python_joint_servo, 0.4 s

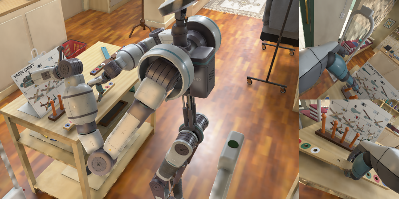R joints 70 36 -90 119 25 -78 90, 565 16 62, 0 11 -99, 100 2 0, 34, tips 22 30 153, 29 84 154, 6 85 154. L joints 27 31 6 136 18 -97 95, 620 341 382, 70 -44 -57, -48 -87 10, 119, tips 21 14 152, 30 -130 154, 6 -130 154. Torso joints 561. Base. Camera -439 1159 1182, 38 -70 -61, -88 -48 1
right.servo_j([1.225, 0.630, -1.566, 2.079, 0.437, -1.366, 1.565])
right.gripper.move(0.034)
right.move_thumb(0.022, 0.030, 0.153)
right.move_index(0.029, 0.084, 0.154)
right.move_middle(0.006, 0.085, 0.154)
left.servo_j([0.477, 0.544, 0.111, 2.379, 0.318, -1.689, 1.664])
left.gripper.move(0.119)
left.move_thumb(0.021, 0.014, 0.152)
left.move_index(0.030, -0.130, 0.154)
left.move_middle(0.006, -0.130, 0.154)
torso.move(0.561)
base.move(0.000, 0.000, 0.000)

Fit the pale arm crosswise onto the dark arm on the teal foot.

right.servo_j([1.282, 0.728, -1.463, 2.192, 0.543, -1.517, 1.684])
right.gripper.move(0.019)
right.move_thumb(0.025, 0.061, 0.143)
right.move_index(0.029, 0.064, 0.148)
right.move_middle(0.007, 0.074, 0.150)
left.servo_j([0.480, 0.544, 0.112, 2.381, 0.319, -1.691, 1.664])
left.move_thumb(0.021, 0.013, 0.152)
